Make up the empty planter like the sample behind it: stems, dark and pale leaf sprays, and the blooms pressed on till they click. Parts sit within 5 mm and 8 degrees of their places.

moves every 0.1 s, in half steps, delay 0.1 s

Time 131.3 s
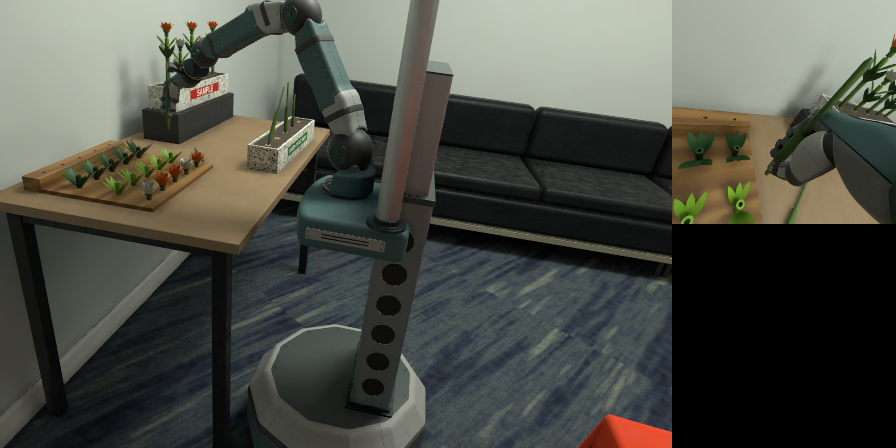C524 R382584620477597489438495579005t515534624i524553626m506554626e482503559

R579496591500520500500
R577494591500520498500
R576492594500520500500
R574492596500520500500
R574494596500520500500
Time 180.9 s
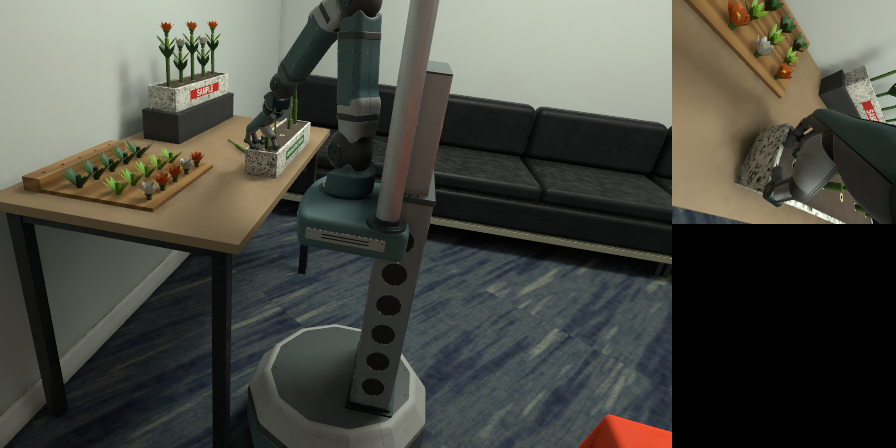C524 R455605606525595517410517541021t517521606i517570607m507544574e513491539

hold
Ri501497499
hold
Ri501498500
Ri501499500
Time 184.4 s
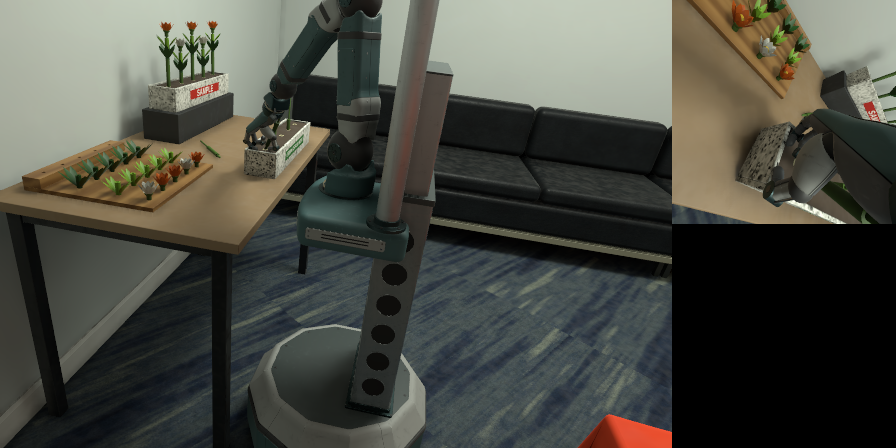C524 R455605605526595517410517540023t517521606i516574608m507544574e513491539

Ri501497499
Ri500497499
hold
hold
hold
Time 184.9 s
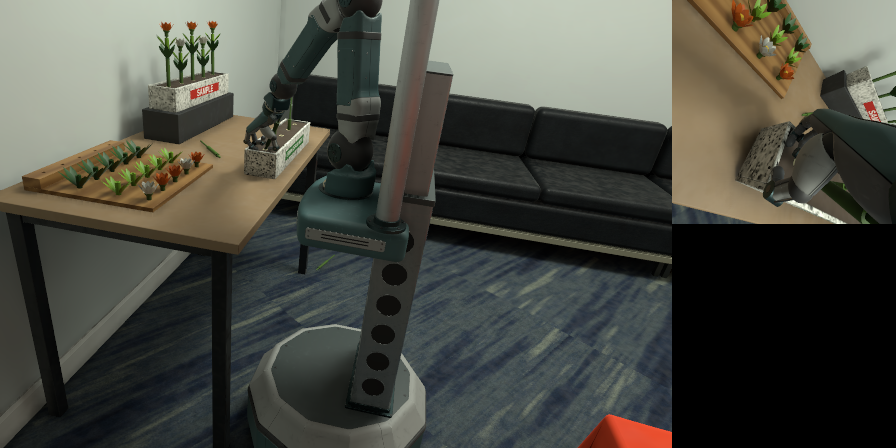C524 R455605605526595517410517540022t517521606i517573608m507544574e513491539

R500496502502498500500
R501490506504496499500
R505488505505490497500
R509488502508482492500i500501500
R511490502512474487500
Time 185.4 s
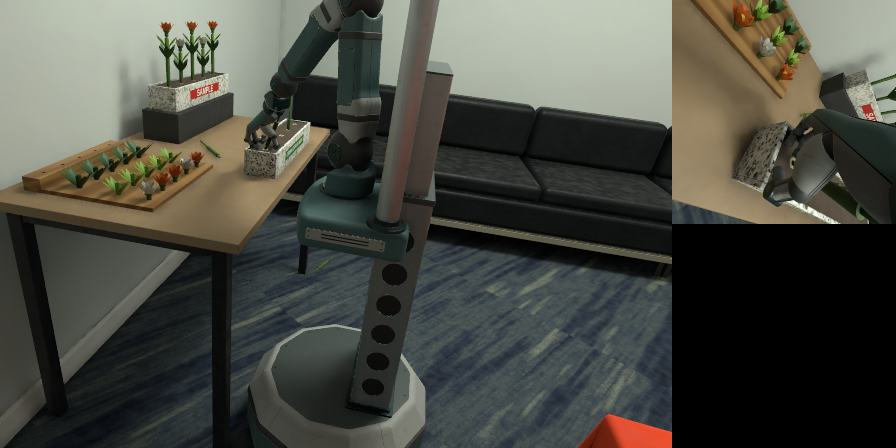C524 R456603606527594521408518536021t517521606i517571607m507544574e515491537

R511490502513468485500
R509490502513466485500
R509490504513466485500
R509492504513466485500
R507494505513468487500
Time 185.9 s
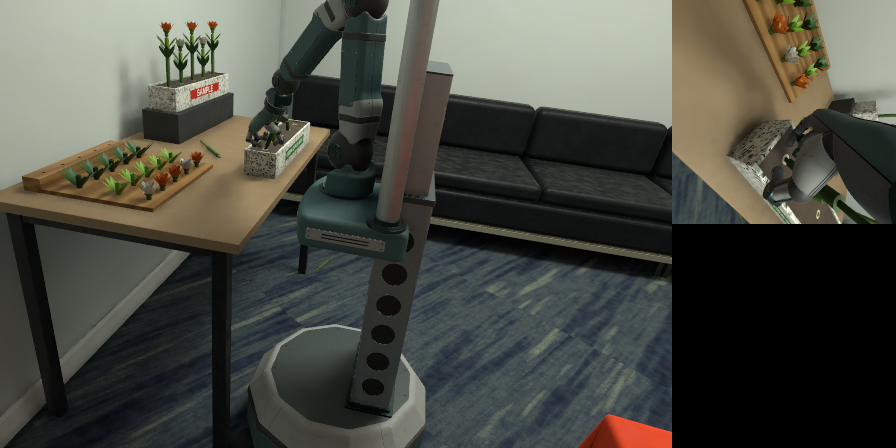C524 R459601607529588538404526513022t517521606i517572607m507544574e516490535

R507494505513468487500
R507494505515466484500
R508494507515466484500
R506496507513468485500
R504498507513468485500
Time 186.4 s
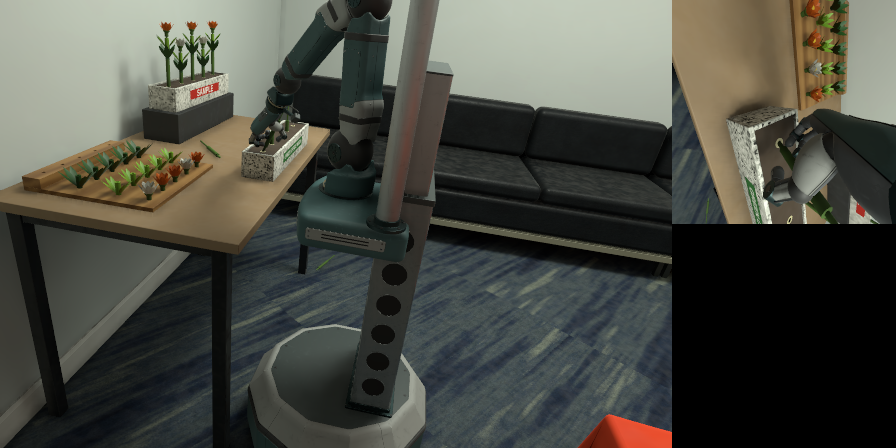C524 R460599609525577559409540487022t517521606i517572607m507544574e518490533

R504498507515466484500
R504496507515466484500
R502494508515468484500
R498494509513468485500
R498496511513468485500
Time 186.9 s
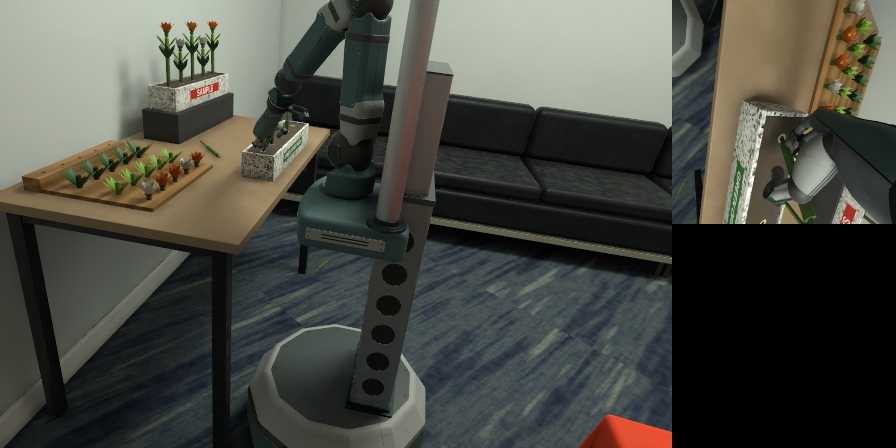C524 R460597612514565575423555467022t517521606i517572607m507544574e519490533

R496494511513468485500
R496494511513468483500
R496494511511472485500
R496496511508478488500
R498498509505488493500t499500500i500499501
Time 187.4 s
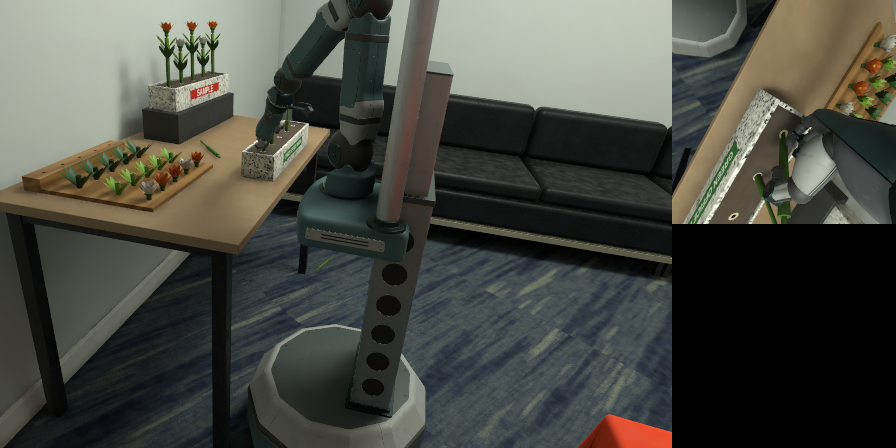C524 R459595614501556583441567455022t517521606i517573607m507544574e518490533

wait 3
Ri499499502
hold
Ri500499502
hold
R503500505t500505500i500495501
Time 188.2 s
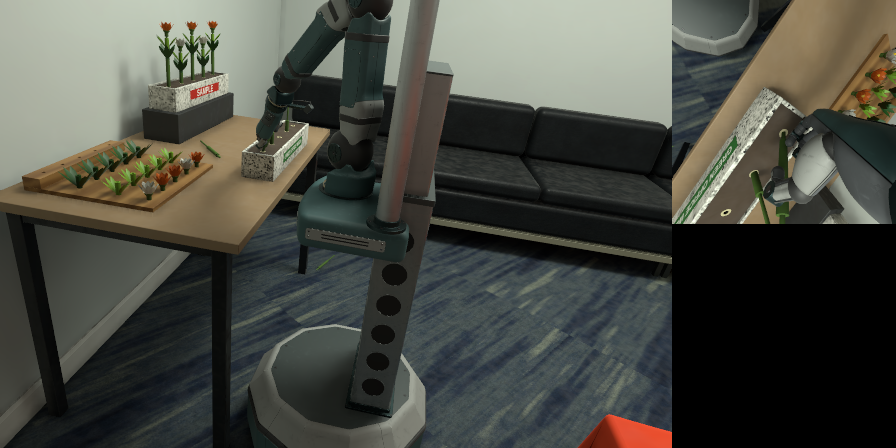C524 R458595614498555584446570453022t517521606i517573607m507544574e518490533

R507496496500500500500
R510492488t500501500i500499500
R509484484497506503500t500502499i500498498m500500499
R507476486495512505500t501505499i501496498m500500497
R505470493492520510500t501506498i501495498
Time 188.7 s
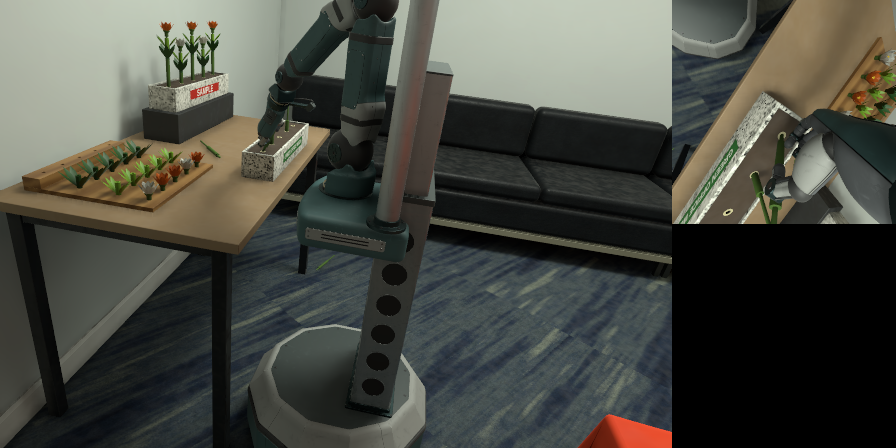C524 R460592611500556583443568454015t517526606i517568607m507544573e522491529

R503468497490526512500i501496499m500500497
R504466501488530513500t500498501i500502501m500500503
R503466505487534513500i499503502
R502468508487536513500
R500470510487534513500
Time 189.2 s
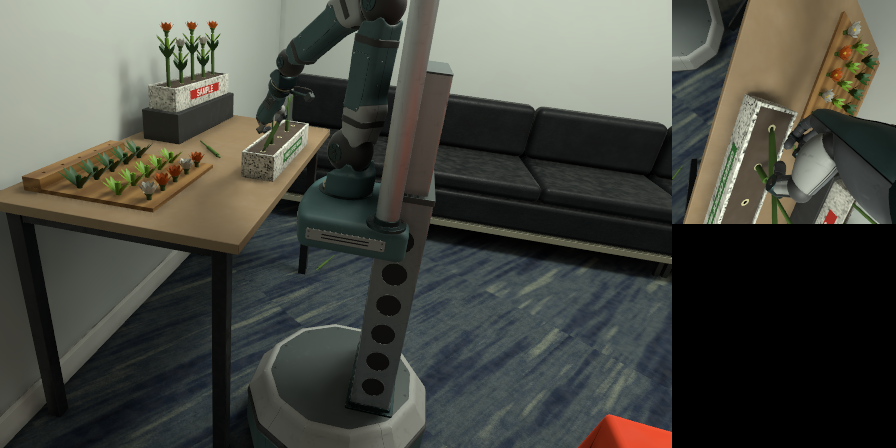C524 R461583611515566574424556466014t517527606i517568608m507544574e525491525

R500472510489534515500
R502472510489536515500
R502474510487536515500
R500474510488536513500
R500474510488534513500
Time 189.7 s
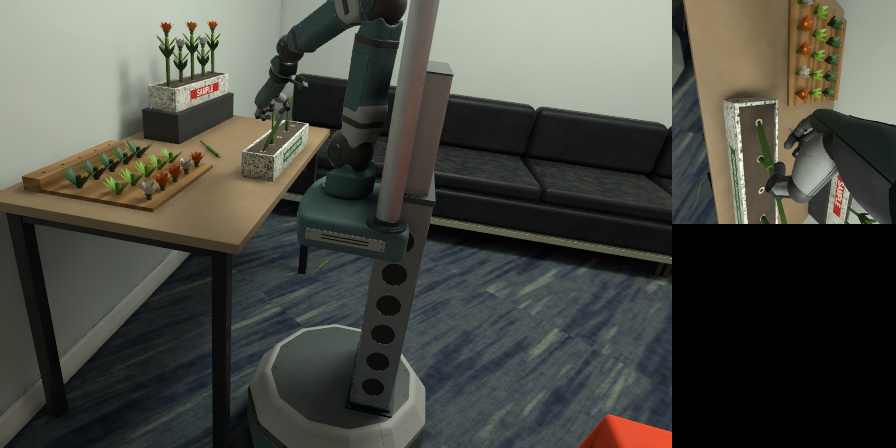C524 R462577613527576559410542487014t517527606i517568608m507544574e525491525

R502474510489534515500
R503476512489536515500
R503476512489536515500
R503476512489536515500
R505476511489534515500
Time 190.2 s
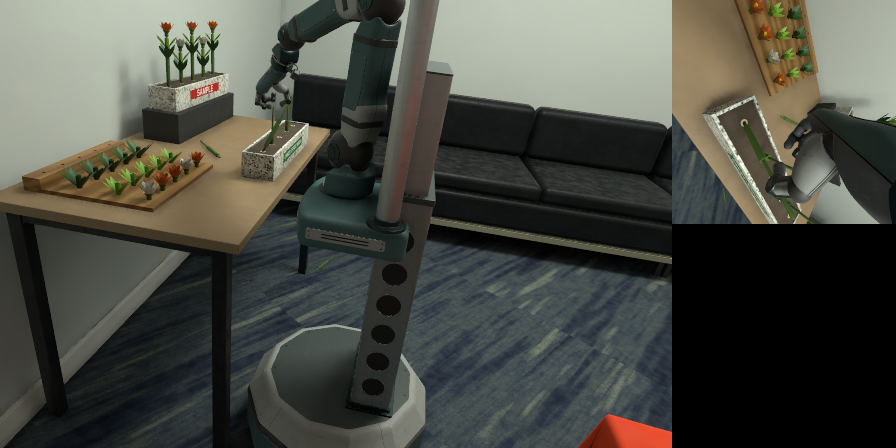C524 R463570615533585541406530514014t517527606i517568608m507544574e524491525

R505476513488534513500
R505476513488534513500
R505476515491536514500
R507478515491536514500
R507478515491536514500
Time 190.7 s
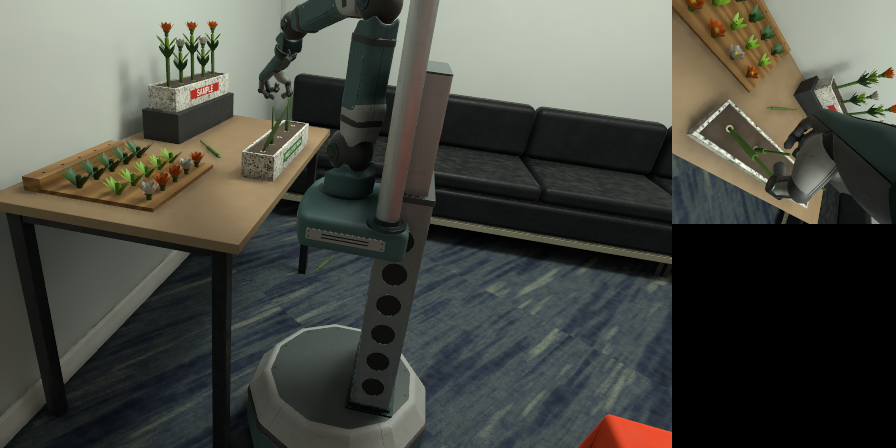C524 R464565617532592523410521538014t517527606i517568608m507544574e523491526

R510476516491536514500
R510476518491536514500
R511478522491536514500
R514482526493536514500
R516486527492534512500
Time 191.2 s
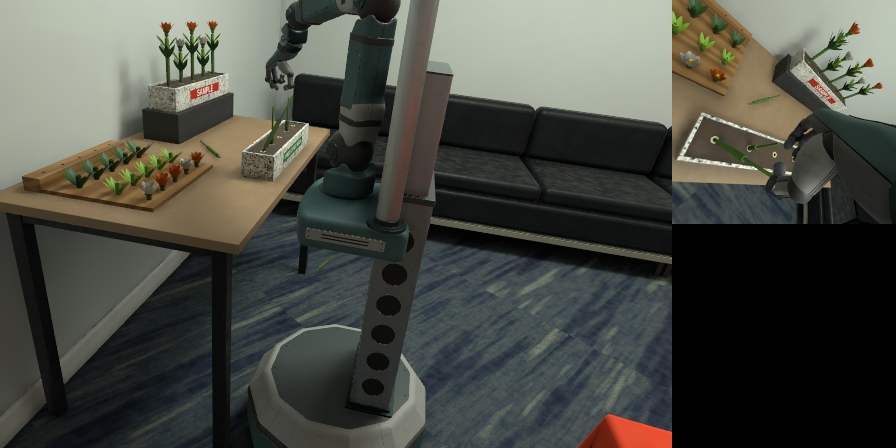C524 R465559621524597505425515564014t517527606i517568608m507544574e522491527

R519492529494532511500
R517498529496528509500
R516506525497520507500
R513512522498510502500
R509512514500504500500
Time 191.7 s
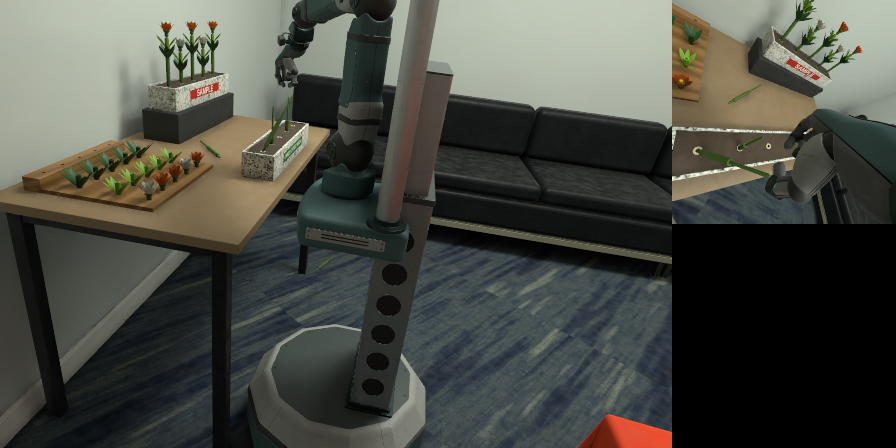C524 R469559628516599496442513580014t517527606i517568608m507544574e519490531

R506510509
hold
R502502500500500500500
hold
R500500500
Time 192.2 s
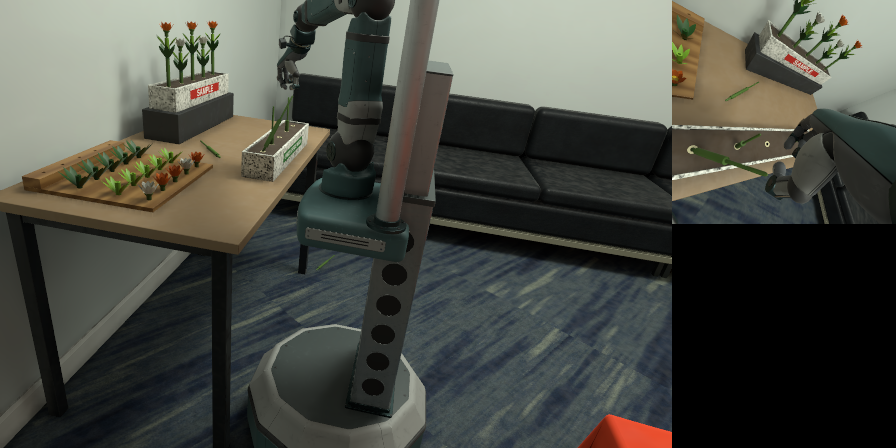C524 R470560629516599496442513581014t517527606i517568608m507544574e519490531

hold
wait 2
R510508492500502500500
R518516482
R518522478500502500500
R512528479
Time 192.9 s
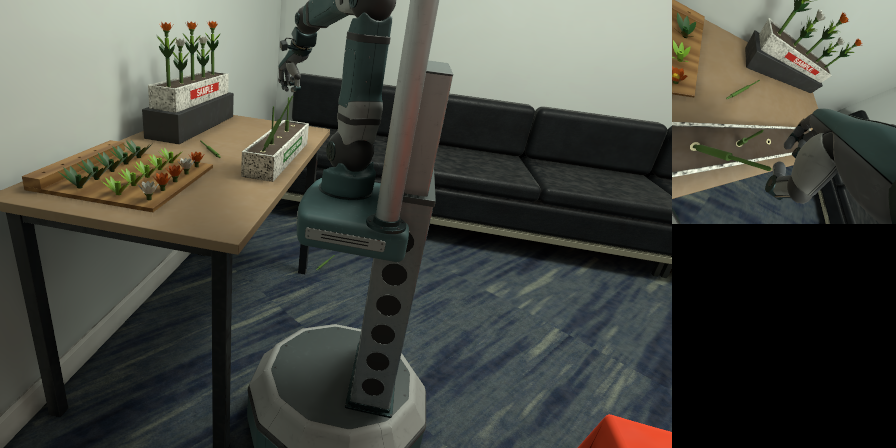C524 R472563627516599496443513581014t517527606i517568608m507544574e520491528

R505532485
R499528488500498500500
R497516495
hold
R500500500
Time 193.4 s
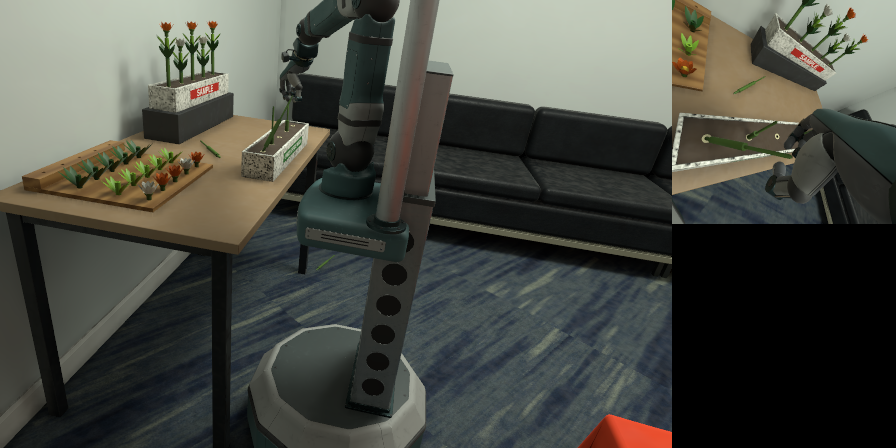C524 R473569623516599496443513581014t517527606i517568608m507544574e521491527

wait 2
Rt500505500i500495500
hold
Ri500495500
Ri501495500
Ri500495500
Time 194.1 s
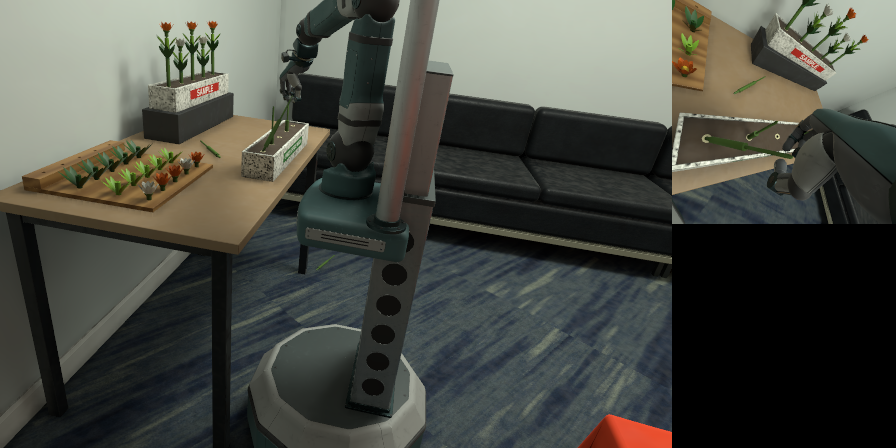C524 R473569623516599496443513581006t517532606i518562608m507544574e521491527

Rt500497500i501495500
Rt500496500i501495500
Ri501495500
Ri500495500
Rt501500500i500499500
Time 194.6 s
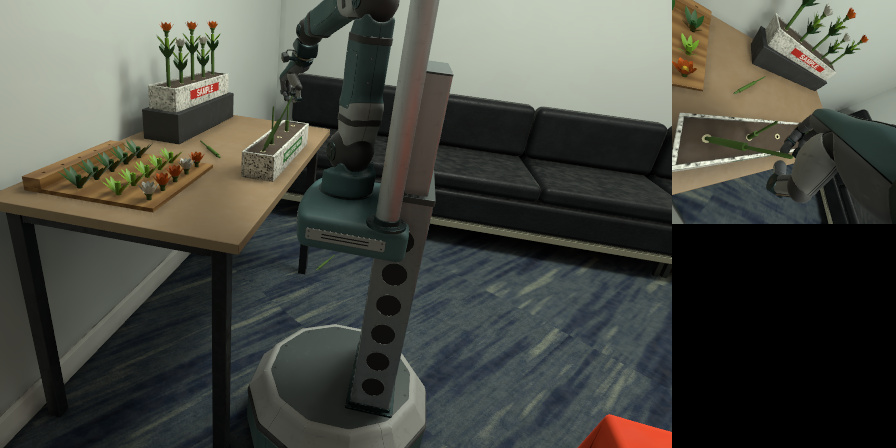C524 R473569623516599496443513581006t517528606i519554608m507544574e521491527

Rt500504499i500498498m500500499
Rt500504500i500497499m499500500
Rt500505500i500497500
Rt500504501
Rt500501500i500500501
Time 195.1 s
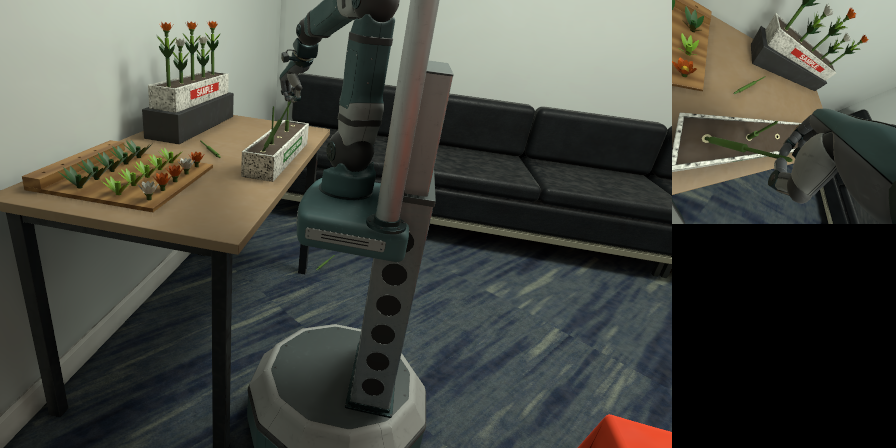C524 R473569624516599496443513581000t517534607i519552608m506544574e521491527

Rt500501499i500498499m500500499
Ri501497498m500500497
Rt501503499i501496498
Rm500500497
Rt500503499m500500497
Rm500500497
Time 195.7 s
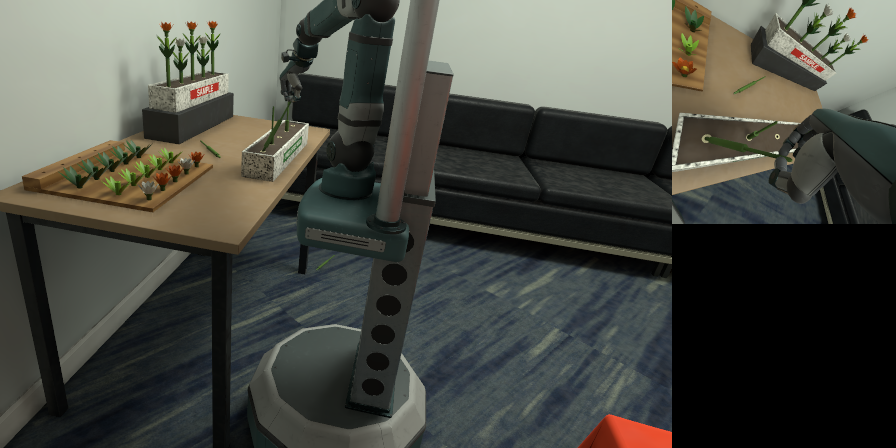C524 R473569624516599496443513581000t518534607i519551608m506544571e521491527

R493498495500498500500m500500497
R483490487500494500500
R475486481500492500500
R471484480500490500500
R469486478500490500500
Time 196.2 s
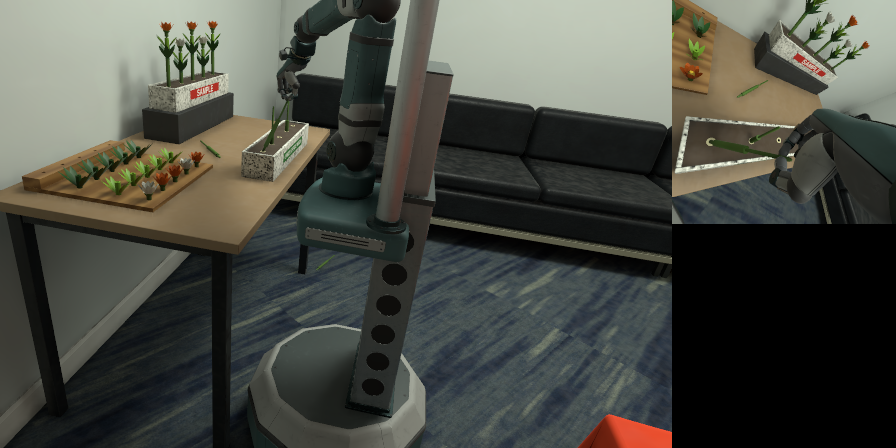C524 R469567621516599496439513579000t518534607i519552608m506544567e522491526

R468488476500490500500
R466488475498490500500
R466490475498488500500
R464492477500488500500
R466494475500488500500
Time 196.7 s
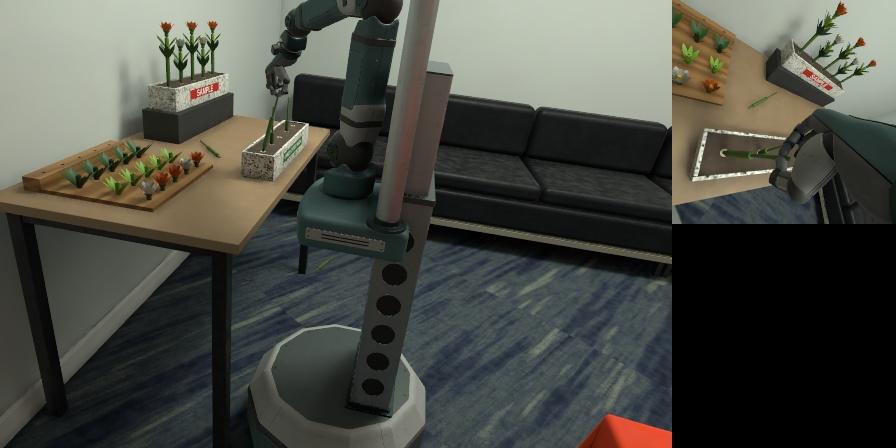C524 R462564616517599498433513573000t518534607i519552609m506544567e523491526

R466496477500490500500
R469496478500490500500
R476502483500492500500
R487510488t500501499
R495516495
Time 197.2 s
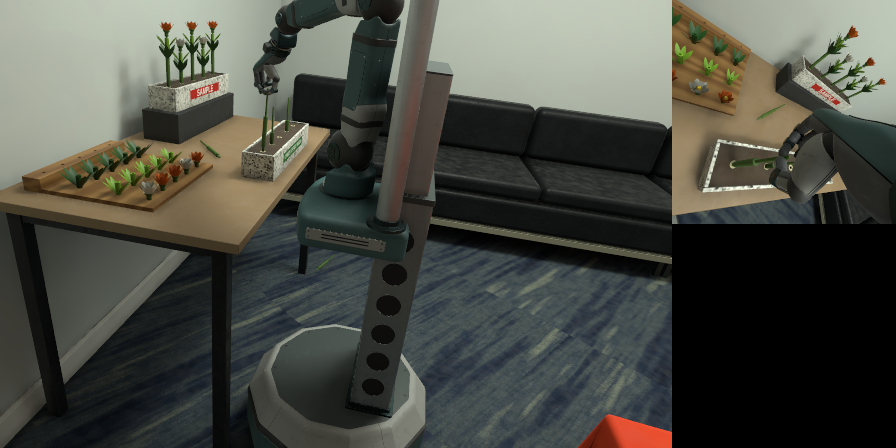C524 R455563611517599500426513566000t518534607i519552609m506544567e524491526

R498516498m500500501
R498512500
hold
hold
hold
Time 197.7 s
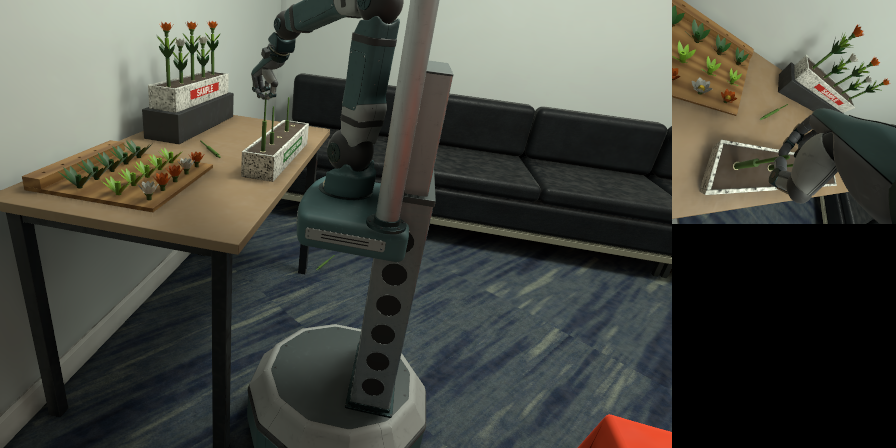C524 R454566610516599500426513566000t518534607i519552609m506544568e523491527

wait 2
Ri500498499
Rt500500501i500499500
Rt500498500i500502500
Rt500495500i500504500
Rt499490499i499515499m500500502
Rt499489500i498517499
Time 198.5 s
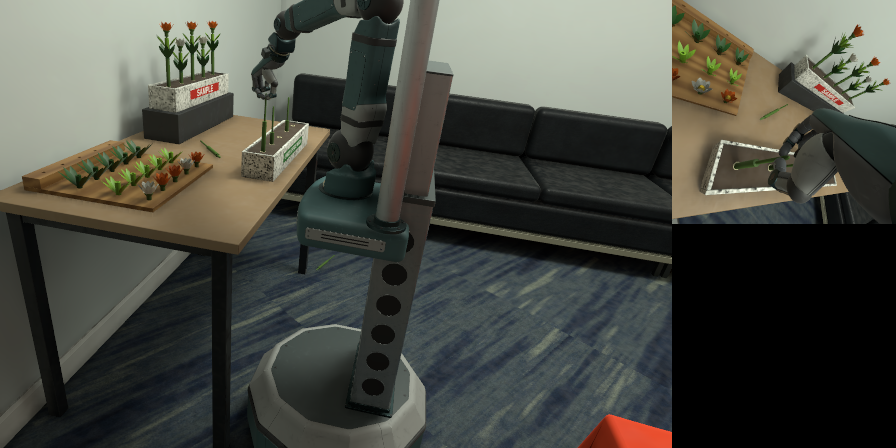C524 R454566610517599499426513566004t518530607i519555609m506544568e523491527

Rt499495500i498512499m500500505
hold
Rt500502499
Rm500500502
hold
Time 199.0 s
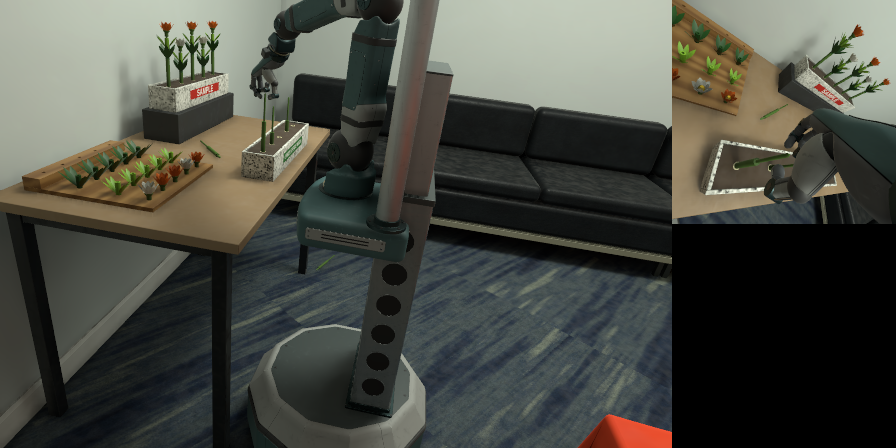C524 R454566610517599499426513566018t517524607i517569608m506544573e523491527

hold
hold
hold
hold
hold
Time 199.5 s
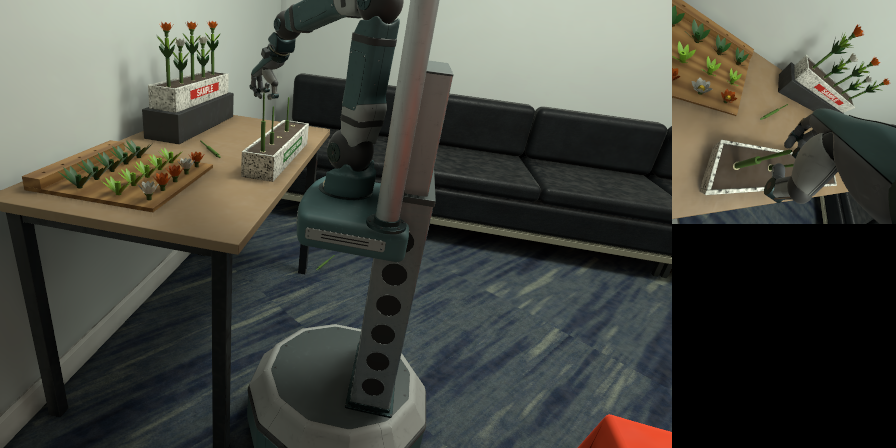C524 R454566610517599499426513566017t517524606i517570608m506544574e523491527

hold
hold
hold
hold
R500492500
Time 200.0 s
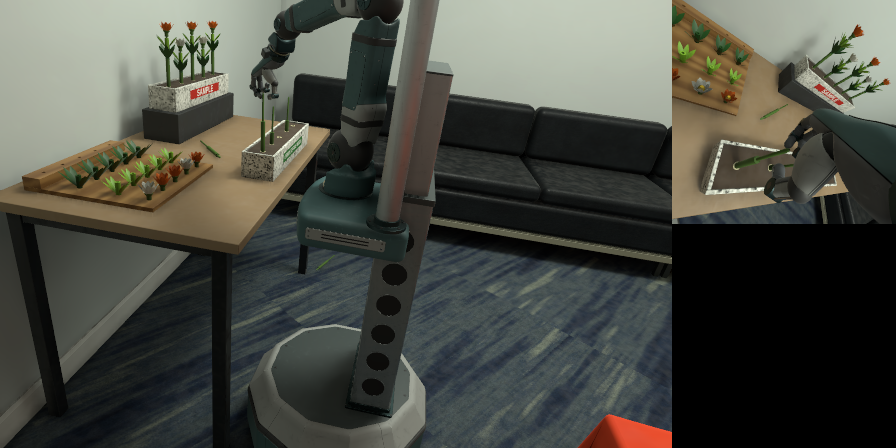C524 R454566610517599499426513566017t517524606i517570608m506544574e523491527

R500478500
R498464500
R498456502
R498456502
R498464502
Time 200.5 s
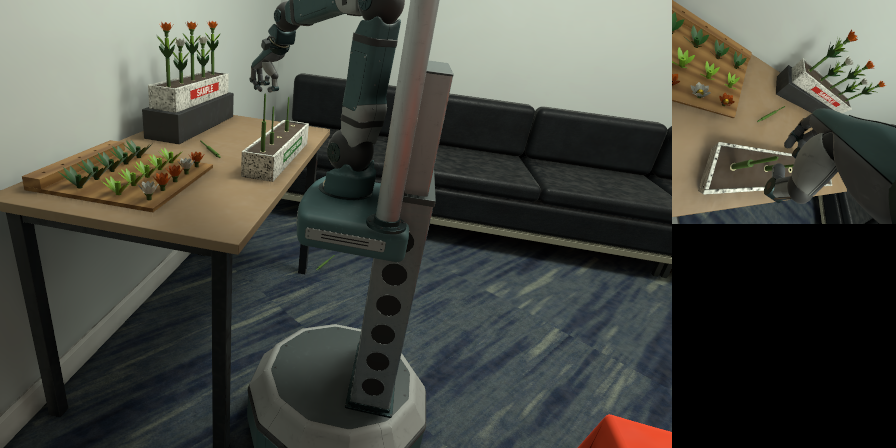C524 R454558610517599500426513566017t517524606i517570608m506544574e524491526

R498476500
hold
R500496500
hold
hold
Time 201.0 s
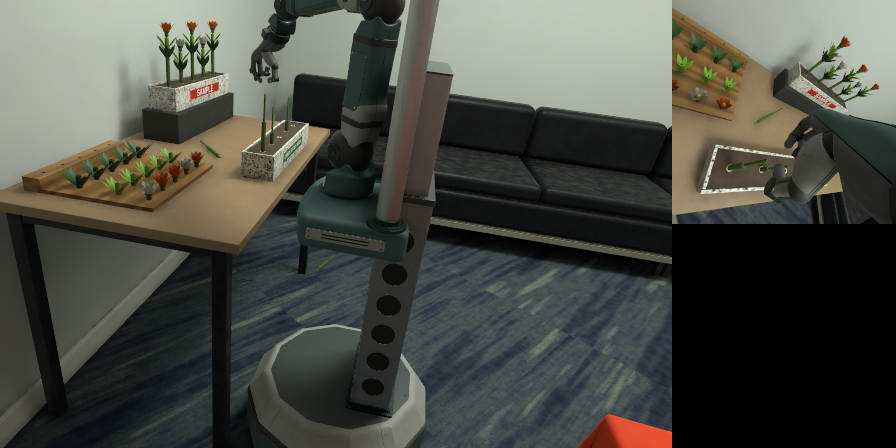C524 R454554610516599499426513566017t517524606i517570608m506544574e524491526

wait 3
B500500498
B499500493
B498500486
B497500480
B497500474
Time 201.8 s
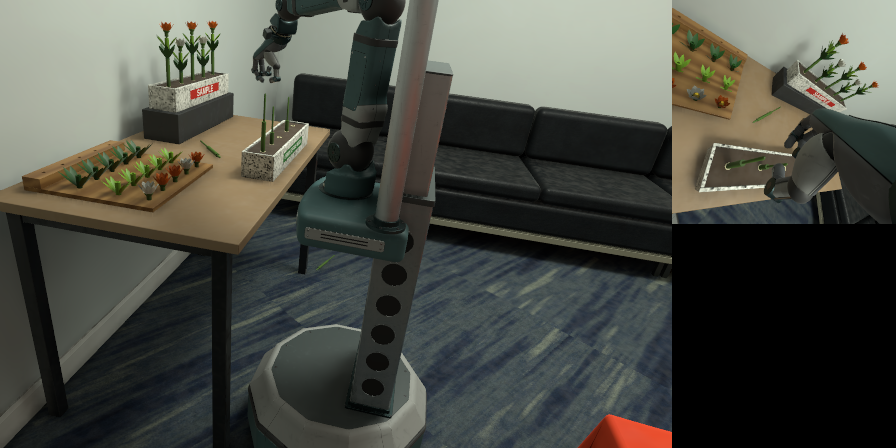C524 R456554612517599499427513567017t517524606i517570608m506544574e524491526

R500500502 B496500468
B495500462
B494500458
B493500452
B492500447
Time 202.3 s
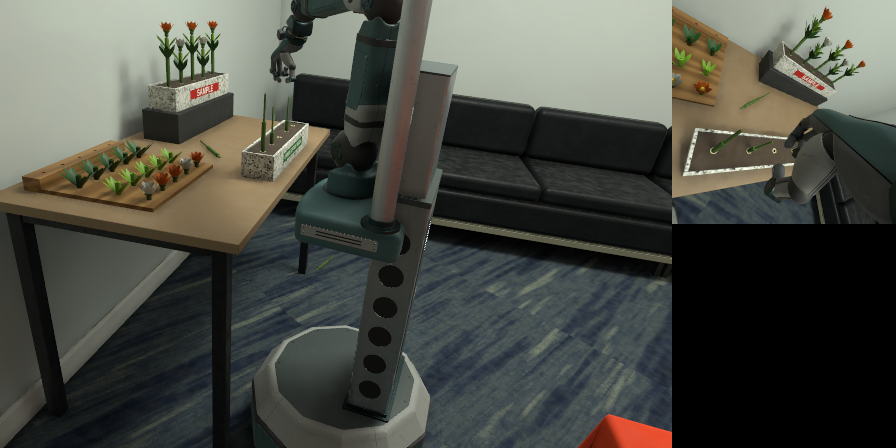C524 R468554620516599497436513576017t517524606i517570608m506544574e526491526

R502500500 B492500442
B491500437
B491501433
B490501429
B490501426
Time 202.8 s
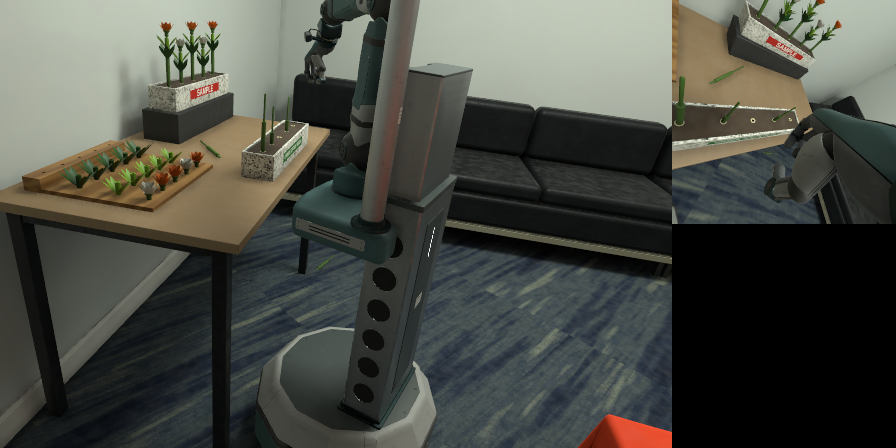C524 R493554631515599494454513588017t517524606i517570608m506544574e530491527

B489501423
B489501419
B488501417
B488501415
R502500500 B488501414
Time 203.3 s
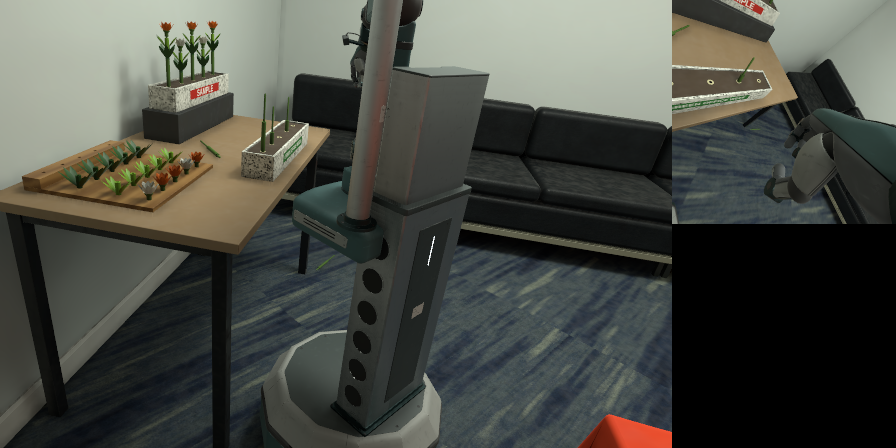C524 R528554636513599490480513597017t517524606i517570608m506544574e534491526

B488501412
B488501411
B488501411
B487501411
B487501412
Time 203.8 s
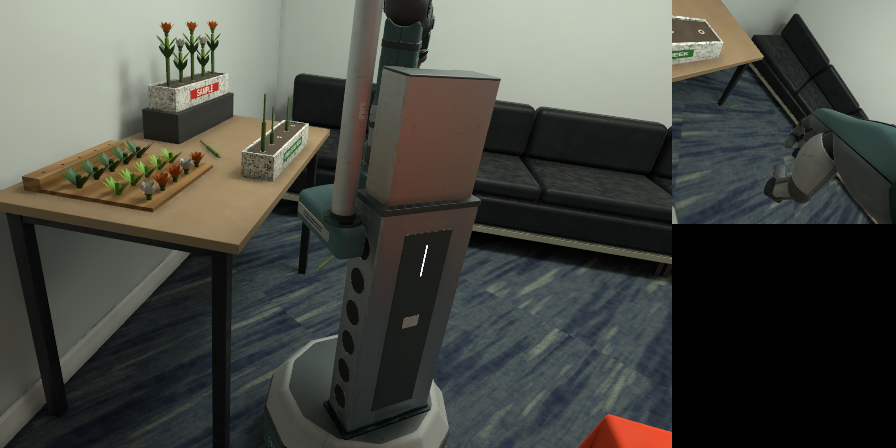C524 R568554630509599486512513598017t517524606i517570608m506544574e538491524

B488501412
B489501413
B488501415
B488501418
B489501420
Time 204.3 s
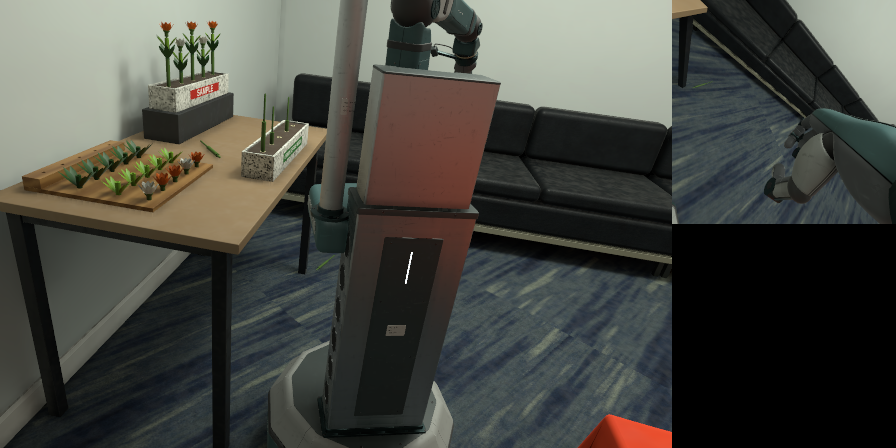C524 R603554612504599484542513590017t517524606i517570608m506544574e542491520

B490501423
B490501427
B490501431
R500500500 B491501435
B491501439
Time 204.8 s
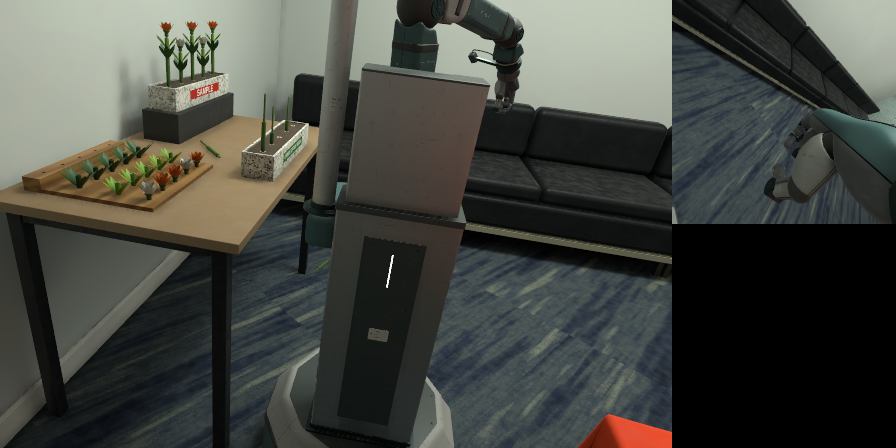C524 R628554588500599483565513575017t517524606i517570608m506544574e544491517

B492501444
B493501449
B494501453
B494501458
B495501464
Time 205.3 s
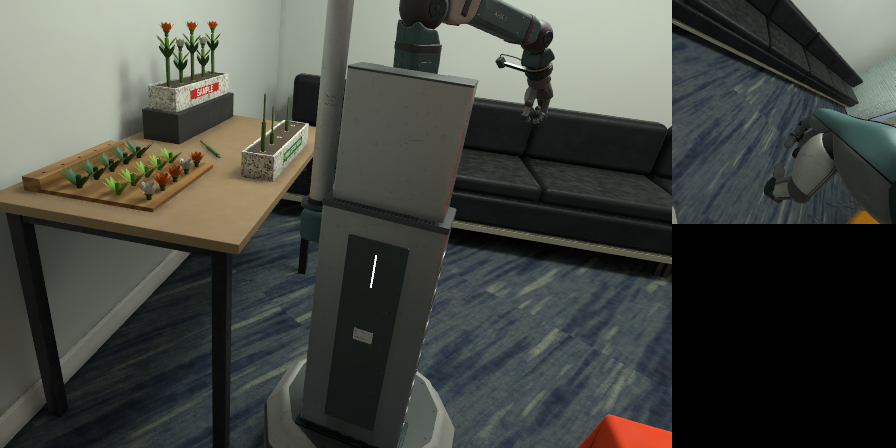C524 R642554565496599484580513559017t517524606i517570608m506544574e545491513

B496501471
R500500502 B497501476
B498501482
R498500500 B498501488
hold
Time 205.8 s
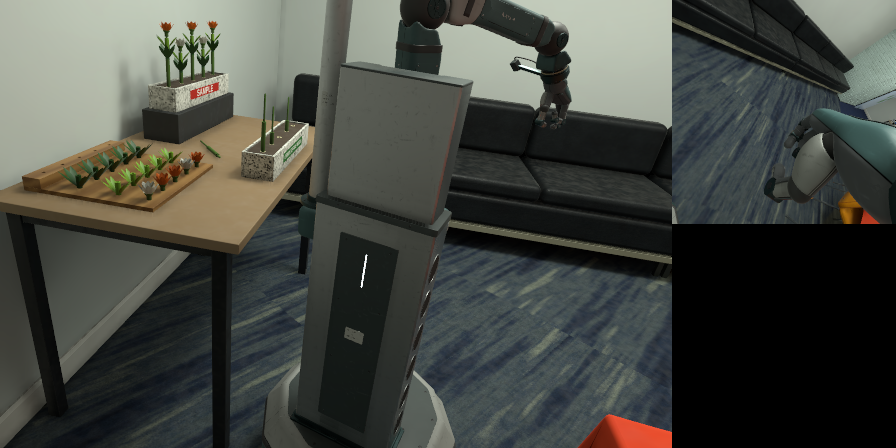C524 R647554554495599484585513552017t517524606i517570608m506544574e545491512

B502501499
B508501503
B515501504
R502500502 B522501505
B528501505
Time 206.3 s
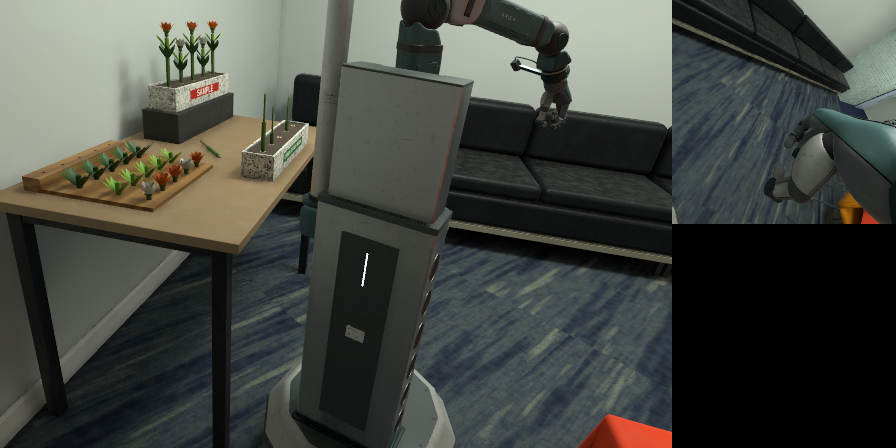C524 R647554557495599484584513552017t517524606i517570608m506544574e546491514

B535500506
B541500508
B547500512
B552501515
B558501517
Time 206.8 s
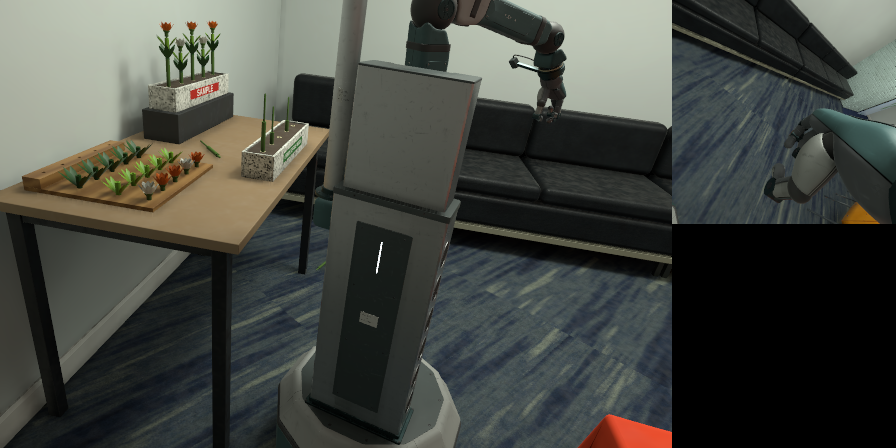C524 R653554579495599484582513556017t517524606i517570608m506544574e554491532

B562501518
B566501519
B568501521
R498500502 B571501522
B573501523
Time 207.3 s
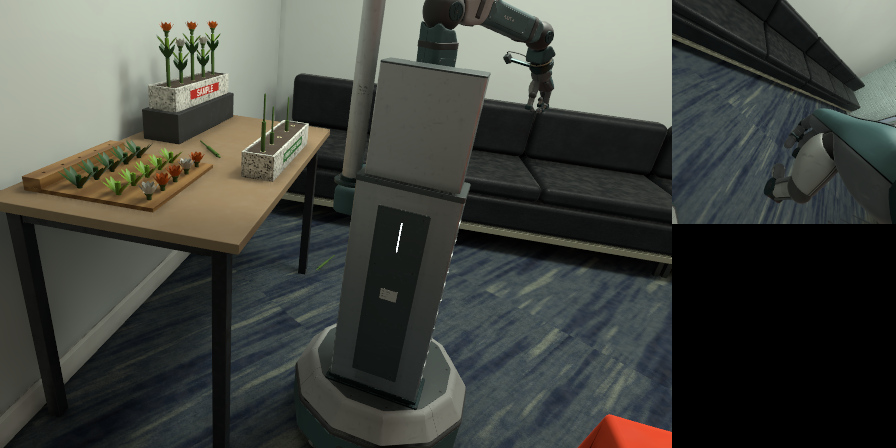C524 R661554617497599484578513562017t517524606i517570608m506544574e565491562

B574501524
B575501525
B575501526
B574501526
B573501526
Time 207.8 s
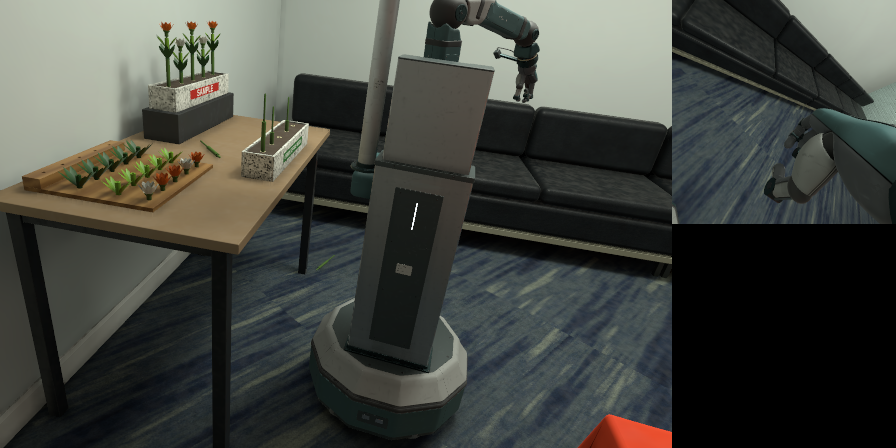C524 R666554667498599484571513569017t517524606i517570608m506544574e578491606

B572501525
B569501525
B565501524
B561501522
B557501520
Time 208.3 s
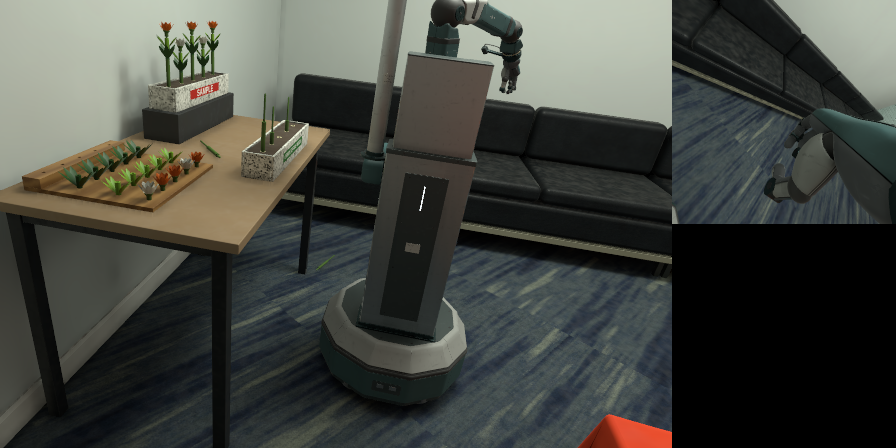C524 R667554709500599483565513575017t517524606i517570608m506544574e584491641

B551501518
B546501516
B540501513
R500500498 B534501511
B528500509
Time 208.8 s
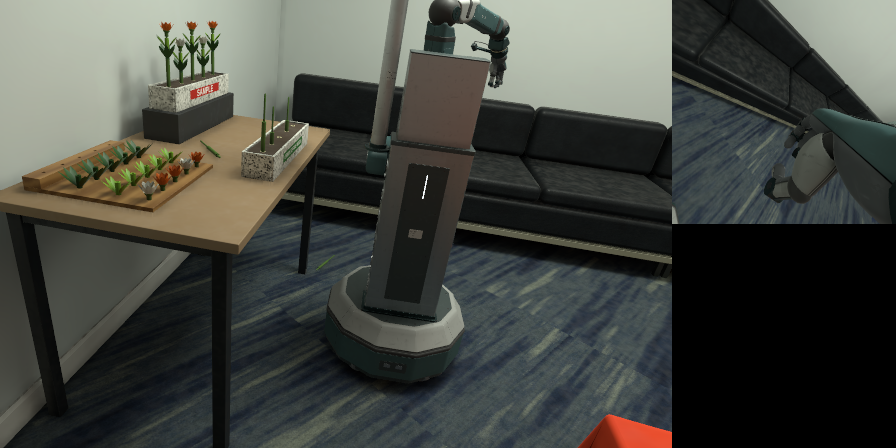C524 R665554739501599483560513579017t517524606i517570608m506544574e586491663

B521500506
B514500505
B507500504
R500498500
hold
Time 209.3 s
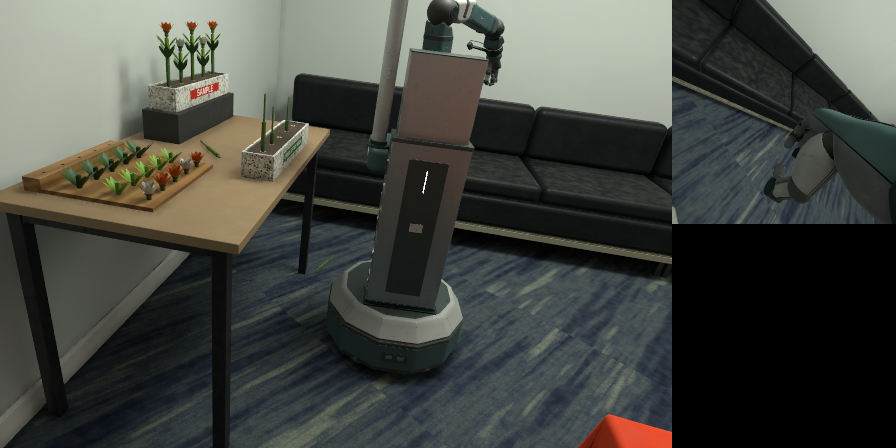C524 R664554748501599483559513580017t517524606i517570608m506544574e587491670

hold
hold
B500500500
R500506500
R500514500e500514500
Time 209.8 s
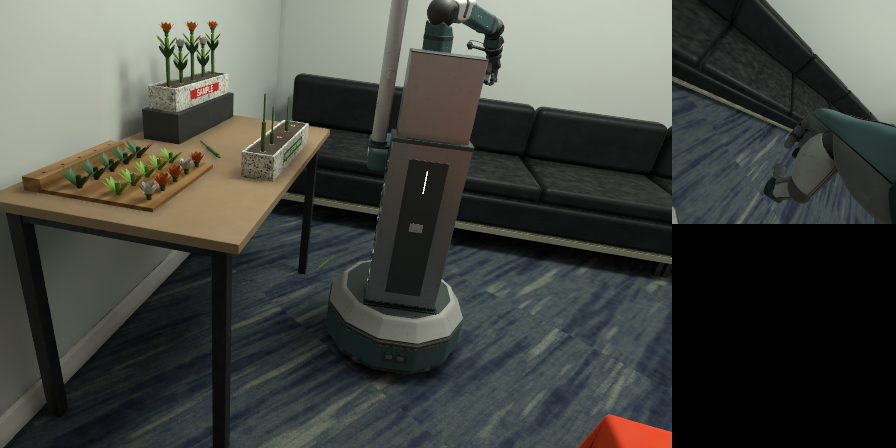C524 R664554748501599484559513580017t517524606i517570608m506544574e587491670

R500522500e500526500
R500530500e500536500
R500538500e500540500
R500546500e500544500
R500552500e500544500
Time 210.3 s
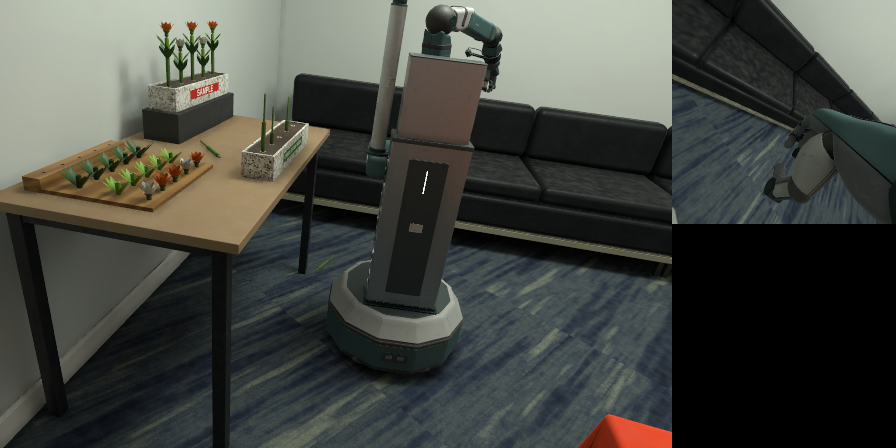C524 R664562748501599484559513580017t517524606i517570608m506544574e587498670

R500552500e500542500
R500548500e500542500
R500542500e500542500
R500542500e500542500
R500540500e500542500
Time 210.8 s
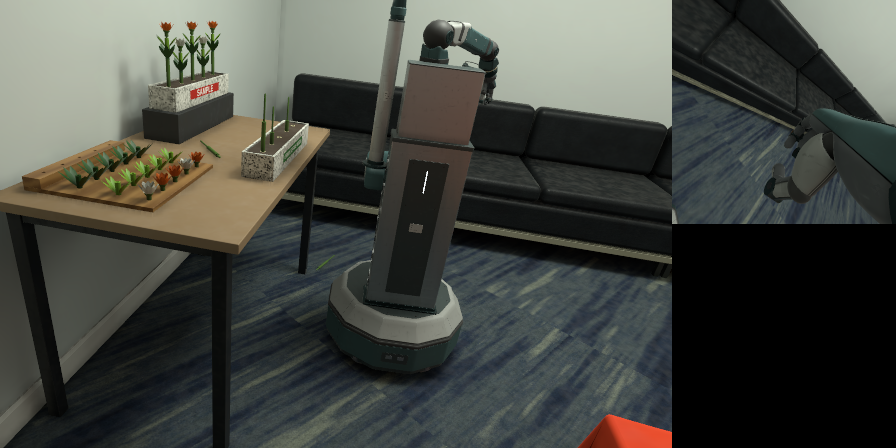C524 R664575748501599483559513580017t517524606i517570608m506544574e587509670

R500542500e500542500
R500540500e500542500
R500542500e500542500
R500540500e500542500
R500540500e500542500
